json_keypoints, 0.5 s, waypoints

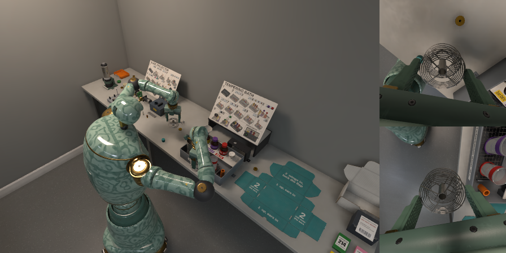R 400 -249 1032, 0 0 -100, 87 49 0, 76. L 492 216 965, -1 1 -100, 75 -66 -1, 78. Base. Camera -70 -935 2008, 39 65 -65, 86 -52 0
{"right": {"points": [400.5, -249.5, 1151.9, 358.1, -272.9, 1032.0, 441.9, -225.7, 1031.7]}, "left": {"points": [492.2, 215.0, 1084.7, 528.2, 183.6, 964.3, 454.9, 248.1, 965.2]}, "base": [0.0, 0.0, 0.000]}

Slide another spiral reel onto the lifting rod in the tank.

{"right": {"points": [400.5, -249.7, 1152.2, 360.7, -271.6, 1032.3, 439.3, -227.3, 1032.1]}, "left": {"points": [500.1, 41.5, 1151.7, 535.1, 15.2, 1031.2, 463.5, 69.2, 1032.1]}, "base": [0.0, 0.1, 0.000]}
